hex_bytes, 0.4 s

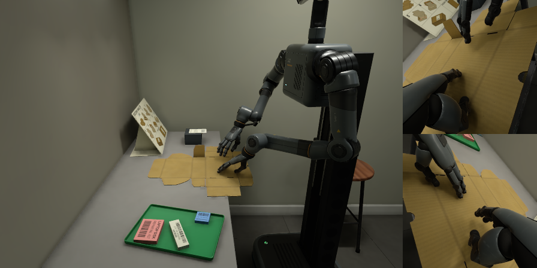R 178 594 1316, 12 99 8, -84 14 -52, 47, tips 25 72 103, 32 132 107, 6 138 111, -21 135 104. L 178 641 1116, 8 99 -7, 84 -11 -54, 62, tips 24 -71 102, 33 -143 96, 6 -155 98, -22 -144 97. Base. Camera 1462, -1 35 94, 100 2 0

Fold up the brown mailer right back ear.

80A80780E8008008006CE80080080080C8587A380083B7E680383A7D668183765F8197D59085DE80F7FD7FA8008008008007D37D78017EF7EE800800800
